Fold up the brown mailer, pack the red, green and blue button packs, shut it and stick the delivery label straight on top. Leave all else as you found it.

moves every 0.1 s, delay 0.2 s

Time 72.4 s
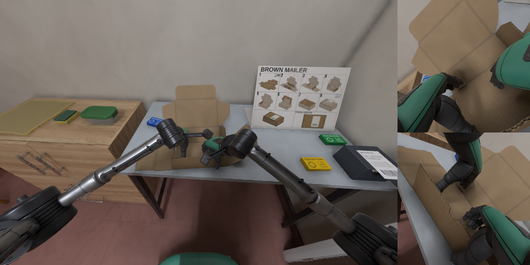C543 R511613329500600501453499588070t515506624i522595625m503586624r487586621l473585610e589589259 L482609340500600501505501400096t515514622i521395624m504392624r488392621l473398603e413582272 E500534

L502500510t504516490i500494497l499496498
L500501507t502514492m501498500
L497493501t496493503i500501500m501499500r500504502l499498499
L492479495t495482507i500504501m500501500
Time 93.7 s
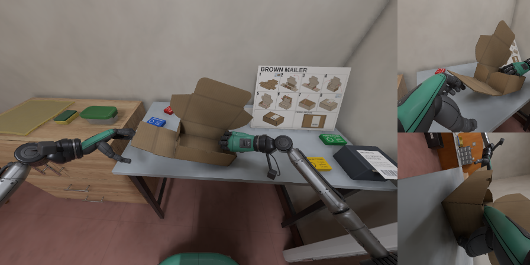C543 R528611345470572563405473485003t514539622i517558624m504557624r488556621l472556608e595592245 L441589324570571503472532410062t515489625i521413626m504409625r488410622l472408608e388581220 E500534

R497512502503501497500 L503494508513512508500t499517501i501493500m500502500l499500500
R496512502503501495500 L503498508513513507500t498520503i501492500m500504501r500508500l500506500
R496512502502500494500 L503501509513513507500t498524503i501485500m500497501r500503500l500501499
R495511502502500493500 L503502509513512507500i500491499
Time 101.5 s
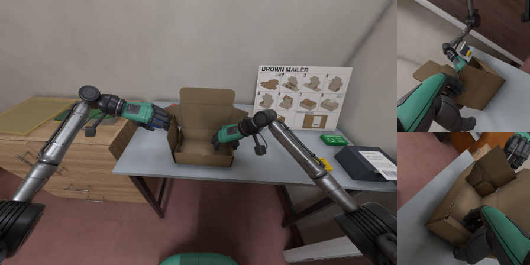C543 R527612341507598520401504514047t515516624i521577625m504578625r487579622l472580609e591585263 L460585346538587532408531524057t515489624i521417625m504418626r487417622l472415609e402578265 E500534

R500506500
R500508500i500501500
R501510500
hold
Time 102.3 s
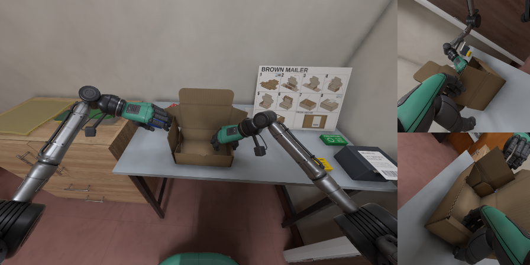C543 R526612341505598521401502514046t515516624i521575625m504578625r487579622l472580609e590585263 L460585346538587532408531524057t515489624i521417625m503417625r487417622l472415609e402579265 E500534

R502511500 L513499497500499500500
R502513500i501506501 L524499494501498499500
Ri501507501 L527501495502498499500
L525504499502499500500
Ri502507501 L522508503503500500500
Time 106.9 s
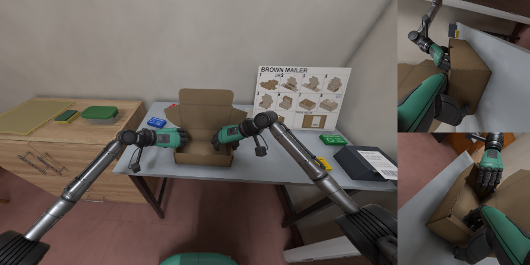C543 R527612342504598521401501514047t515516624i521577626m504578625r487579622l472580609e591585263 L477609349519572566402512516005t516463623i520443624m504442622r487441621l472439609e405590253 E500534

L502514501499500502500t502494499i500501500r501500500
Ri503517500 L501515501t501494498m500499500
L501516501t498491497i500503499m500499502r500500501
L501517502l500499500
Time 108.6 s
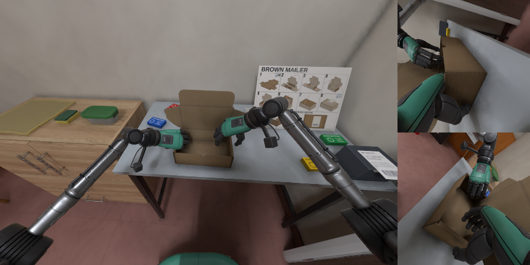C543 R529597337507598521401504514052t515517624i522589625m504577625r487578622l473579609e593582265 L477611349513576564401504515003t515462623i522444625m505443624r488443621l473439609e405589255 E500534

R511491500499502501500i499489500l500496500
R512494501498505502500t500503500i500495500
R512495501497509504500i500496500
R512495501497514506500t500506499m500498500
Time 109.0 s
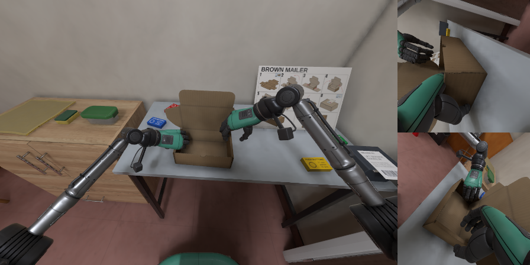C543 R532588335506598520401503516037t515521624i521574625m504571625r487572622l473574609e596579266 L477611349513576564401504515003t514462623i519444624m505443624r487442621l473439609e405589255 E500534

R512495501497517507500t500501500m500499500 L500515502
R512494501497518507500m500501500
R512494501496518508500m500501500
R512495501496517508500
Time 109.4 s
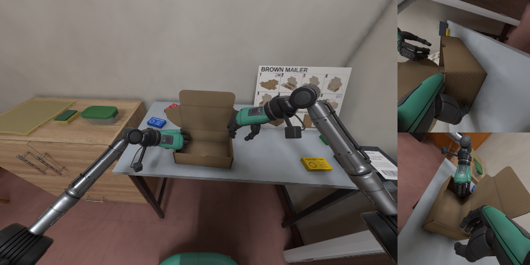C543 R537586334501599515407496536032t515524624i521571625m504570625r487572622l473574609e599579261 L477611349513576564401504515003t514462623i519444624m505443624r487442621l473439609e405589255 E500534

R512495501497517507500
R512494501497518507500
R512494501496518507500
R512495502496517507500e501505489
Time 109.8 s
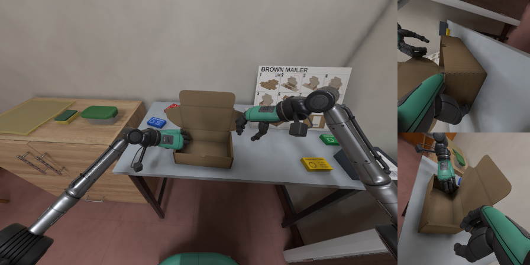C543 R542583334494599511420488559033t515523624i521571625m504571625r487572622l473574609e602580256 L477611349513576564401504515003t514462623i519444624m505443624r487442621l473439609e405589255 E500534

R511496504497517507500
R511498506497518507500
R510499508497518507500
R509501511496517508500
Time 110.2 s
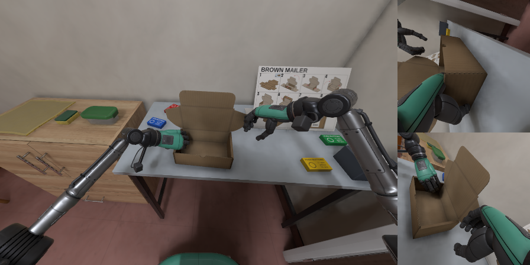C543 R547580334486598509439484578033t515523624i521571625m504571625r487572622l473574609e603582251 L477612349513576564401504515003t514462623i519444624m505443624r487442621l473439609e405589255 E500534

R509501512496517508500
R509502512497517507500
R509501512497518507500
R509501512497518507500
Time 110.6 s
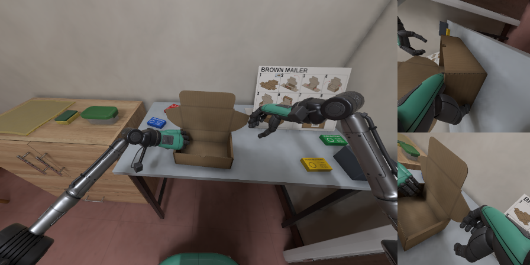C543 R551580338477597509463483591033t515523624i521571625m504571625r487572622l473574609e602584249 L477612349513576564401504515003t514462623i519444624m505443624r487442621l473439609e405589255 E500534

R508502513496517507500
R506502513496517507500
R502502512497518507500
R498502512497518507500
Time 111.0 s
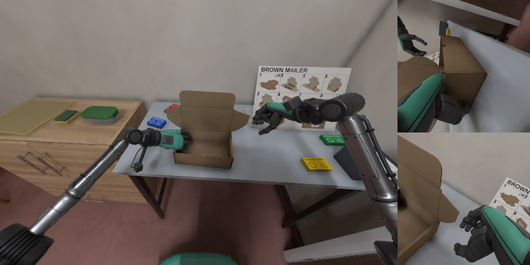C543 R554580342469594511490485598033t515523624i521571625m504571625r487572622l473574609e600586249 L477612349513576564401504515003t514462623i519444624m505443624r487442621l473439609e405589255 E500534

R494502512497517507500
R493503513497517507500
R493503513497515506500
R492502513498510504500
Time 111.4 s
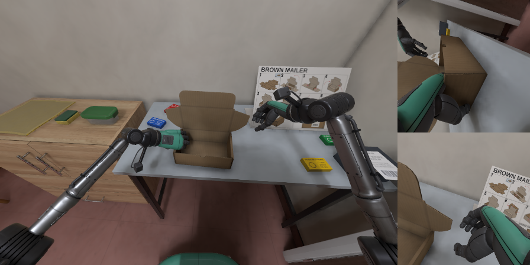C543 R553580347463591516517489598033t515523624i521571625m504571625r487572622l473574609e596588251 L477612349513576564401504515003t514461623i519444624m505443624r487442621l473439609e405589255 E500534

R484502511
R471502508499501500500
R471503500t500503500i500496500m500496500r500496500l500496500
R486504488501500499500t501509498m500498499
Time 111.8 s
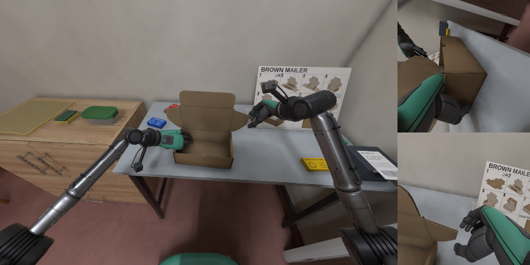C543 R547581351460590519529493595033t515523624i521571625m504571625r487572622l473574609e591590256 L477612349513576564401504515003t514461623i519444624m505443624r487442621l473439609e405589255 E500534

R498506479503500497500t500502500i500499500m500498500r500498500l500499500
R500509476504501495500t500505499i500498500m500499500r500499500l500499500
R496510478505501493500t501512497i500493498m500496499r500496500l500495500
R491510481505500493500t502521493i500489497m500493498
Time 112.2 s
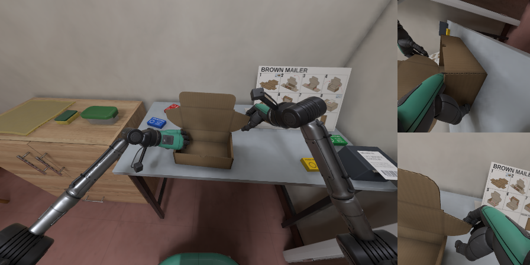C543 R542582345463590522530489595026t515528624i521568625m504569625r487568622l473571609e589592254 L477612349513576564401504515003t514461623i519443624m505443624r487442621l473439609e405589255 E500534

R491508487504500495500t500495501i500500501m500499500r500501500l500501500
Rt499488503i500503501l500503500
R497503500500500499500i500505501r500503500
hold
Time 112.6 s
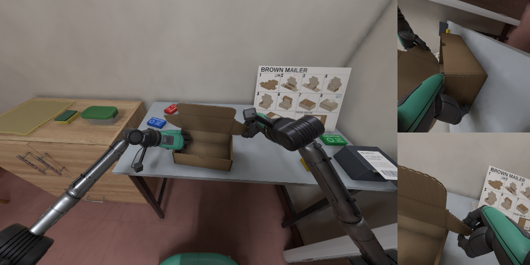C543 R540585338471591529530480593014t516537622i521566625m504566624r487566622l473568609e591594246 L477612349514576564401505516003t513461623i519443624m505442624r487441621l473439609e405589255 E500534

hold
R494503495501503498500
R488504488503506496500i500499500
R485504484504507494500i500497500m500498500
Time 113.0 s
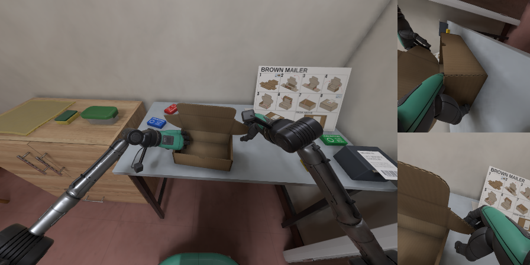C543 R540585337472591529530479593027t515527624i521569625m504569625r487568622l473570609e591594245 L477612349514576564401504516003t513461623i519443624m505442624r487441621l473439609e405589255 E500534

R484504485505507494500
R480503491507505492500i500495500m500497500
R476502498510503490500i500494500
R474500505511503488500m500497499
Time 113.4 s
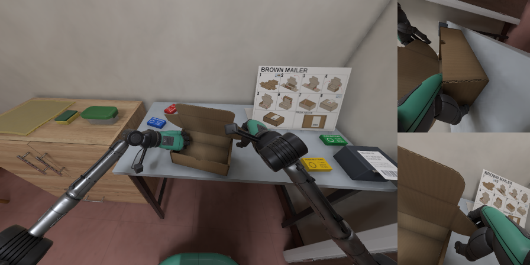C543 R535586331483591538537470588029t515527624i521571626m504569626r487568622l473570609e588597243 L477612349514574565401504516003t512462623i519444624m505442624r487440621l472438609e405589254 E500534

R475499509510503487500i501494499
R479497514508503488500
R485496517506503490500i500496498m501497499
R488497519505504491500
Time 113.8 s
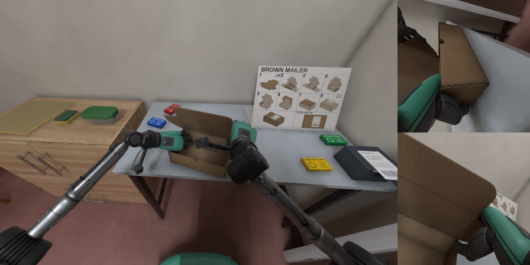C543 R526585333500585552535451580026t515527624i521567626m504568625r487568622l473570609e582598247 L477612349514573567401504516003t511462623i519445624m505442624r487440621l472438609e405590254 E500534

R488500522504504490500m500499500e485496521
R487505530505505488500i500502500m500501500e484494524
R487511537505506486500i500503501m500502500e481494524
R488519538503506486500i500503501e481495520
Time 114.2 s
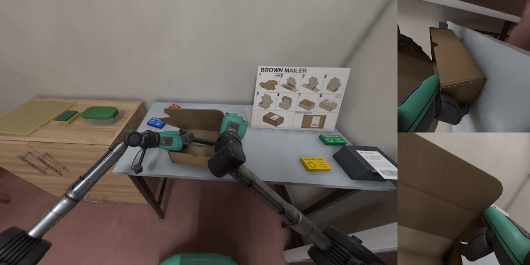C543 R523581341511579560533440572023t515526624i521564624m504566625r487568622l473570609e576598256 L476612350514573567401504516003t512462623i519444624m505443623r488443621l473439609e405590254 E500534

R489525535501506487500e483496516
R497504506499500500500t500499500i500501500 L498504505499500499500 B500500500
R497503496
hold
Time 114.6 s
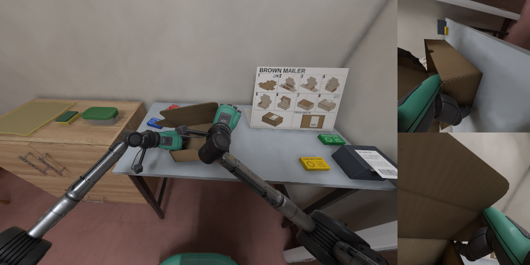C543 R521578352519572567532431565026t515527624i521567625m504567625r487568622l473572609e571595264 L475612351511573568401503514004t513466624i519447623m505448622r488445620l473439609e404590255 E500534

hold
hold
R511501505498500496500t500497500i500504500m500504500r500503500l500502500
R523497507496498497500t500493500i500508500m500508500r500507500l499506500
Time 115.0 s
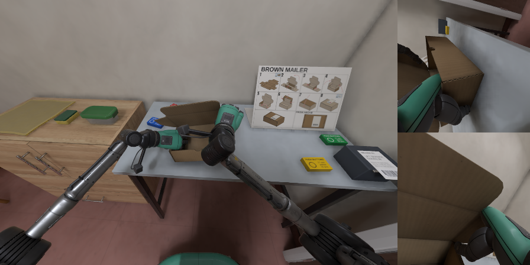C543 R522577348516573566533433567027t515526624i521567625m504567625r487568622l473571609e573596260 L476612350512573567401504514003t513464623i519445624m505446622r488445620l473439609e405590253 E500534

R531493508493495497500i500507500l499507500 Lt506467483i501517492m500505498r500501500l500501500
R531488506490492498500l500506499e528486501 L500504501500501500500
R526480503488490498500l500502500
R520473501488489498500
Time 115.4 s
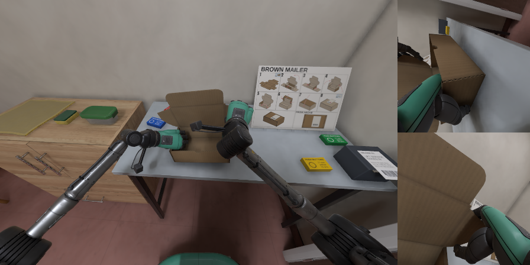C543 R531576350515578561526438574040t515520624i521575625m504575625r487575622l472577609e579594259 L476611350512573567401504514003t514463623i522445624m505445623r488445620l473439609e405589253 E500534

R512474504490490498500
R505477508492492498500 Lm500507496r501503499l500501500
R502481511492493499500
R502482511493494499500
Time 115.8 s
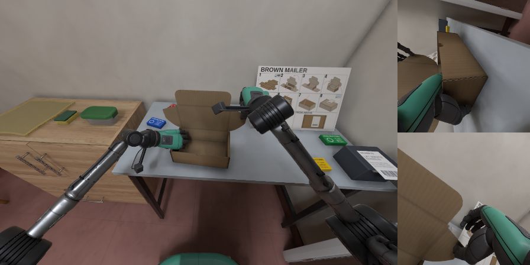C543 R538566351509586550513450585042t515518624i521575625m504575625r487575622l472578609e587587263 L476611350512572568401504514003t515464623i525446623m505445623r488444620l473440609e405590253 E500534

R501489507495496499500
hold
Li495517492l500501500
hold
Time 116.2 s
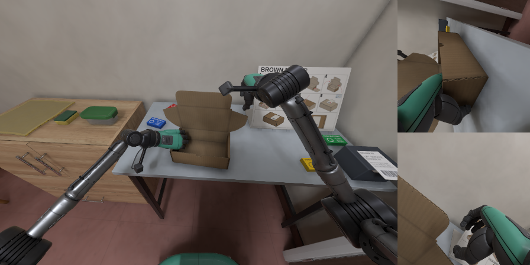C543 R539560354507590542505457590042t515518624i521575625m504575625r487575622l472578609e586582270 L476611350512572568401504514003t515464623i525446623m505445623r488444621l473441609e405590253 E500534

hold
Li502515493r500504498
R500501501
hold
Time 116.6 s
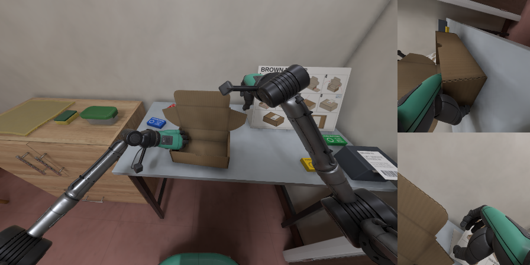C543 R539560354507590543505457590042t515518624i521575625m504575625r487575622l472578609e586582271 L476612350512574567401503514003t513463623i517445623m505445623r488444621l473441609e405589254 E500534

Lt506468484i500517492m500508496l500501500
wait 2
L497498500502498501500
L495492500504495502500
L495491497504493502500
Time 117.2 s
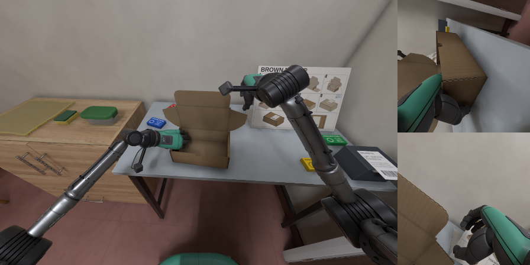C543 R539560354507590543506457590042t515518624i521575625m504575625r487575622l472578609e586582271 L476612350512573567401503514003t514463623i521446624m505445623r488444620l473442609e405589254 E500534

L497495493502493501500t504471487i498516493r500503499
L499499491501493502500t504473487i498515493m500507496
L500499492500494502500t503477490i499513494m500506497
L500500495500496501500t503479491i501511495m500505497
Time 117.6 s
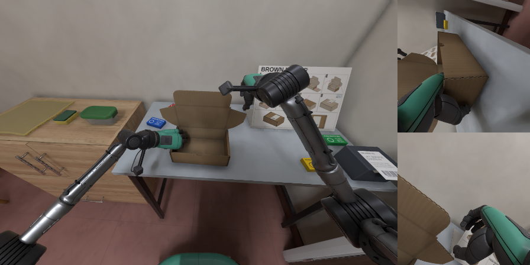C543 R539560354507590543506457590042t515518624i521575625m504575625r487575622l472578609e586582270 L474609349504571570400500506003t514463623i521445624m505444623r488444620l473442609e404590250 E500534

Lt504477490i501512495m500506497
Lt504473488i500515493m500507496
L500499500t504470486i500517492m500508496r501503499
Lt505469485i500518492m500509496r501504499
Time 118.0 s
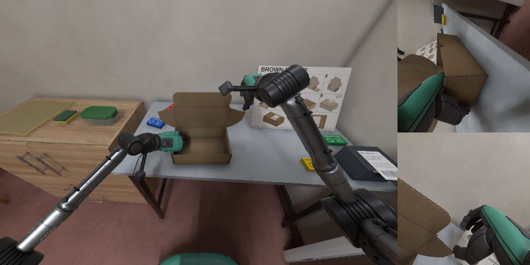C543 R539560354507590543506457590042t515518624i521575625m504575625r487575622l472578609e586582270 L474609347498571571400498499004t514463623i520445624m504444623r488444620l473442609e404591248 E500534

Lt505467484i500519491m501510495
L500501500i499520491
L500504500
L500507499t502474489i498517492m499508496r500503499
L500507499t502478491i498515493m499507497
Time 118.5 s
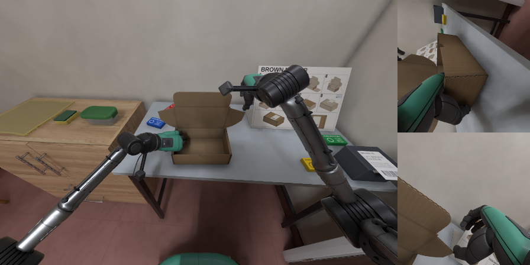C543 R539560354507590543506457590042t515518624i521575625m504575625r487575622l472578609e586582270 L474609347498571571400498500003t515463623i522445624m505445623r488444621l473442609e404591249 E500534

L500508499t502476490
L500510499t503471487i499517492m501508496r500503499
L500511499t504468485m501509495r500504498
Lt504467484i499519491m500510495
